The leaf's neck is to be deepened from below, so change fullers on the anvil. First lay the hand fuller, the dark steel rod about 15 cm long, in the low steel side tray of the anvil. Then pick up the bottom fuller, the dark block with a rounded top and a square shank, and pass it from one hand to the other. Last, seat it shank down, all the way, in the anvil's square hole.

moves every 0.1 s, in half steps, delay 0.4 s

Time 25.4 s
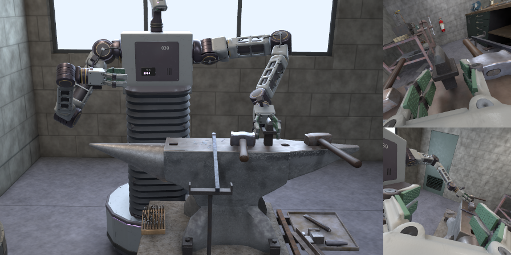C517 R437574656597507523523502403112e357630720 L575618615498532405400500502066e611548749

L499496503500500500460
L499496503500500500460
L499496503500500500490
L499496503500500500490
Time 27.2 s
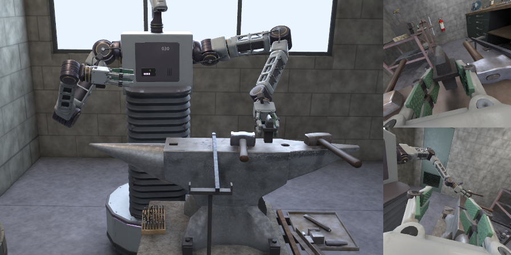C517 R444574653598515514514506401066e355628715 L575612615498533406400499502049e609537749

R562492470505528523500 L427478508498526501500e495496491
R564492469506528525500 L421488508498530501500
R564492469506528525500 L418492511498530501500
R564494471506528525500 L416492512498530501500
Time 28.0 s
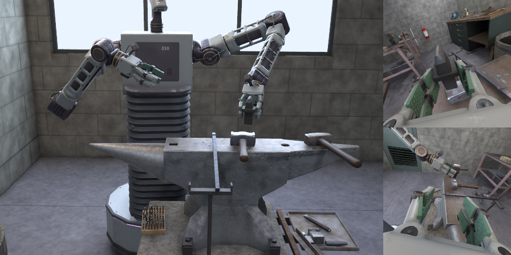C517 R471573639585549482472513405066e362610691 L553598617472533410404499530049e605528748

R548494479506522519500 L435492512498524501500
R543494482504520518500 L442490510498520501500
R541494483503518516500 L446490509496518501500
R539494484503518516500 L449488510496518501500
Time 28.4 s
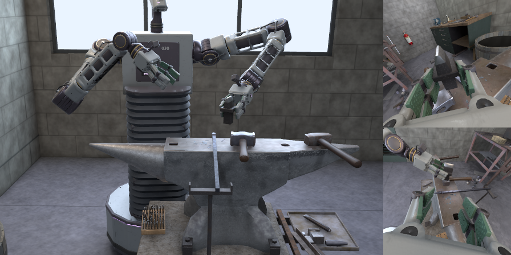C517 R484573633570565470453510412066e375598678 L535598618454533418413500549049e608537745

R539494484503518516500 L453490511499518503500
R541492483503518516500e568460483 L452490509499516503500
R539494484503518516500 L456490508499514503500
R528496489504514511500 L464488507496512501500
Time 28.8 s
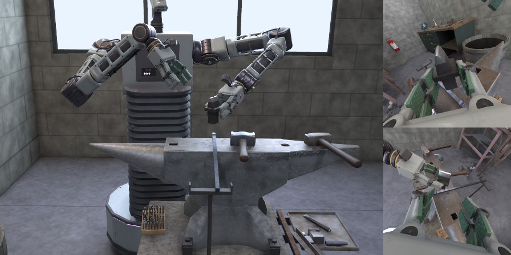C517 R494572628557574463440507420066e387589672 L524598619442533426421500561049e609545742

R515494495502508506500 L477488507
R504496499 L487490506
R499496503498500501500
hold
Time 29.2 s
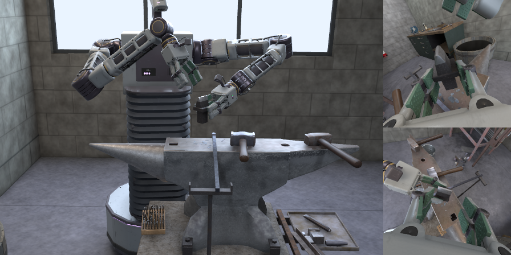C517 R502572624542581459430501429066e399581669 L515598620434533433429499570049e608550738

R499496503 L499492503499502503500
hold
hold
hold
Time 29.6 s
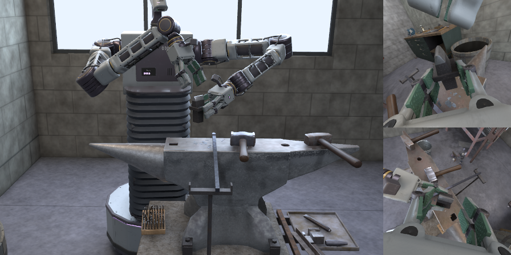C517 R504572623540582459428500430066e400580669 L513598621433533434430500571049e608550737

hold
R497496503
R497494503 L497490505
R495492504
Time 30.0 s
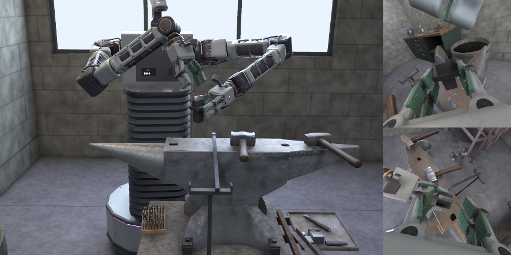C517 R504572623540582459428500430066e401580669 L513598621432532434430499572049e608550737

hold
L497492503
hold
hold
R502508499502500499500
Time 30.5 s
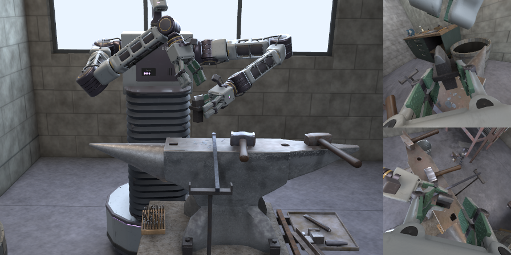C517 R503571623540582459428500430066e400580669 L513598621432532434431499572049e608550737

R507518496
R513530489503502501500
R516536484503502501500
R516536484
R513528488
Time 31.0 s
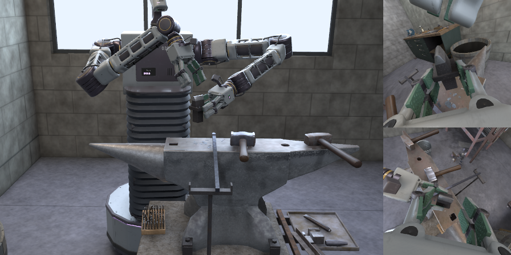C517 R504573623540582459428501430066e401581669 L513598621432532434431499572049e608550737

R508520491
R506516494
R503508497
hold
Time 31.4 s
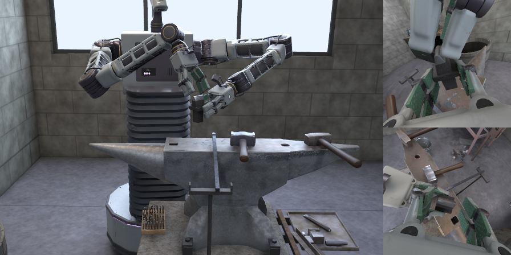C517 R508580619539583460428501431066e403582670 L513598621432532434431499572049e608550737

hold
R497496503500500500460
R497496503500500500460
R497496503500500500460
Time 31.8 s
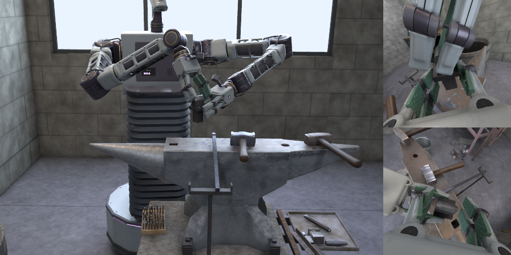C517 R509584618539583460428501431066e404583670 L513598621432532434431499572049e608550737

R499496503500500500460
R499496504500500500490
R499496504500500500490
R499496504499500498490
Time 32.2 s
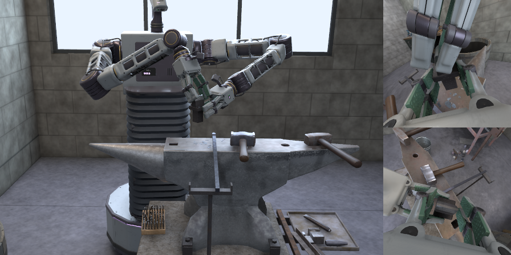C517 R509584618539583460428501431046e403583670 L513598621432532434431499572049e608550737

hold
hold
hold
hold
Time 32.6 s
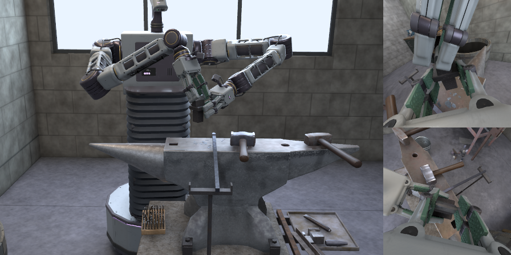C517 R509584618539583460427501431046e404583670 L513598621432532434431500572049e608550738

L494494502500500500535
hold
hold
L499500504
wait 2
L500496506
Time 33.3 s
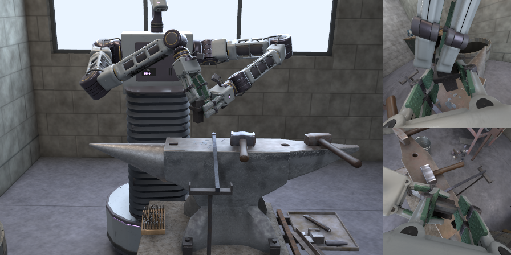C517 R509585618539583460427501431046e403584670 L512597621432532434431500572066e608550737

L506492511
R492492502500502500500 L517488522
R489492504499506498500 L530482535
R480494502497512497500 L545480549e516516564
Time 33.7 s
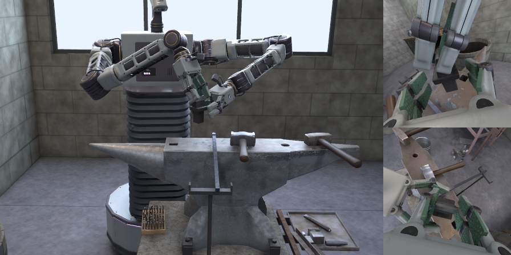C517 R509584618539583460427501431046e403583670 L513597621432532434431499572084e608550738

R470498503496518495500 L557480560e519532586
R458500501496526493500 L559486561e516550591
R449500499495532491500 L551490555501500497500
R446504500494534489500 L539496542
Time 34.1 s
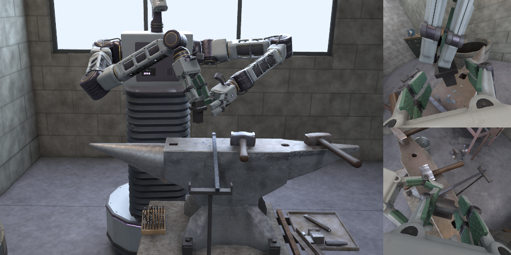C517 R508584618538582458425501434046e402584670 L519595627432532434430499572084e611551747

R445506498494536489500 L524496528
R445506498494536489500 L512498517500500500500
R448504500494536489500e468504504 L503496510
R453510502495536491500e464488499
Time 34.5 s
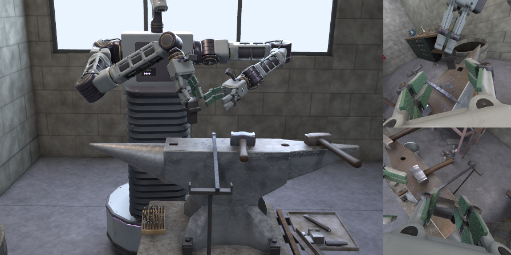C517 R500586617533579449414503449046e395589671 L529593637432532434430500572084e613563765

R459516502495536491500e468482498
R467526502495534491500e472484498 L499496503
R475534501495528491500e477486499
R484534501498522492500e485488498
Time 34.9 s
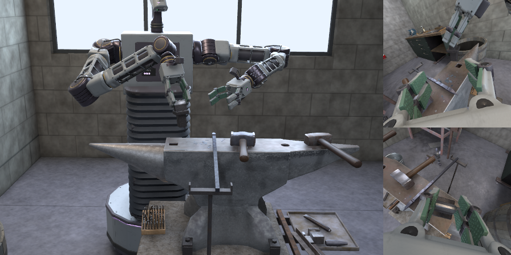C517 R489589617524575438404509473046e387590672 L532594639432532434430500572084e613566769

R493524504498514494500e493490498
R497508503497508497500e501492497
hold
hold
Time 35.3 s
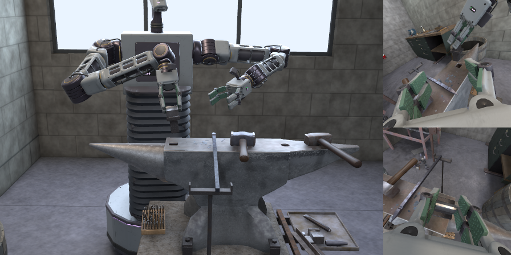C517 R483597616513572432401514495046e382588672 L532594639432532434430500572084e613565769

hold
R497500503501500497500
R496508501
R494512500
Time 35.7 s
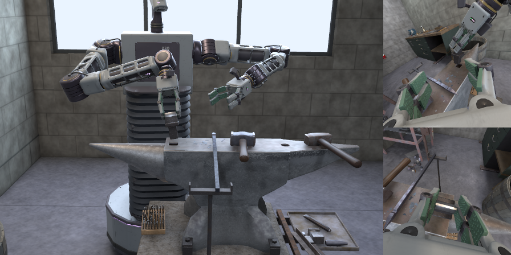C517 R483600616511571431401515500046e382587672 L532594639432532434430500572084e613565768

R494508500499500498500
R497506503
R497504505
R495502506500500500500
